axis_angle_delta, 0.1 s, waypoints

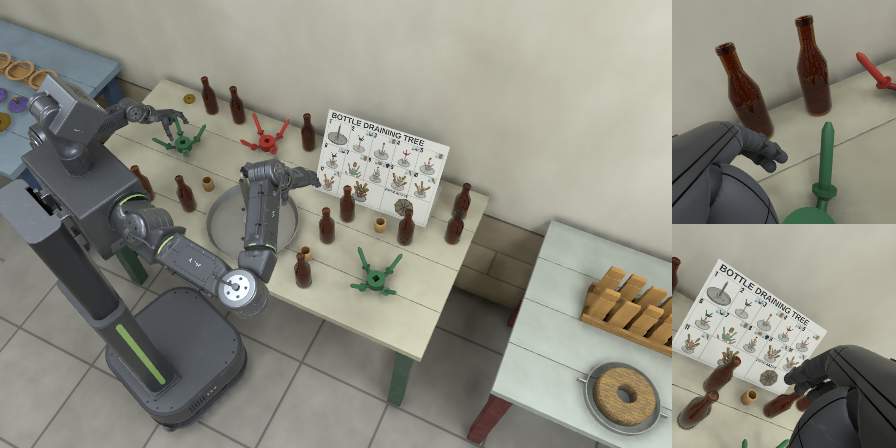R 439 -330 436, 0 0 -100, 100 0 0, 81, tips 13 -10 103, 18 89 104, 3 90 105, -11 90 102, -24 88 86. L 485 381 96, 13 -41 -91, -95 -31 0, 78, tips 13 6 104, 20 -84 105, 5 -85 105, -8 -33 56, -18 -32 50. Base. Camera -148 -1071 1727, 38 39 -84, 70 -72 -1

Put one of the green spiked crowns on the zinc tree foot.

right position: 0.0 0.0 0.0
left position: -0.1 -0.1 -4.7; rotation: 0.90 -0.10 0.43 0.1; gripper: 7.4; thumb: 0.0 -0.2 0.0; index: 0.0 0.1 0.0; middle: 0.0 0.1 0.0; ring: 0.0 0.0 0.0; little: 0.0 0.0 0.0
base: 0.1 0.0 0.0
